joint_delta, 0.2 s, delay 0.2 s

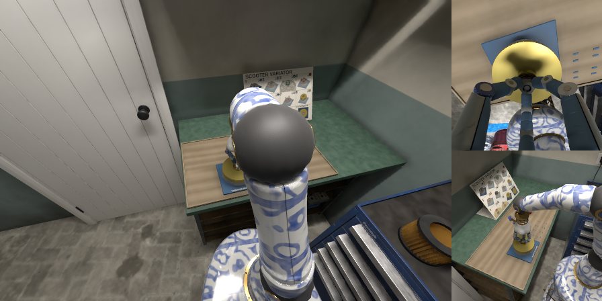R joints -45 16 -47 112 13 58 122, 451 28 105, 0 0 -100, -65 -76 1, 17, tips 0 -16 146, 14 9 146, -15 8 146. Torso joints 480. Base. Head -8 47. Camera 19 140 644, 68 -10 -73, -14 -99 0

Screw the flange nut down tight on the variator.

R499500498499502501527506t500497500i503501500m497502500 B500500500 E500500
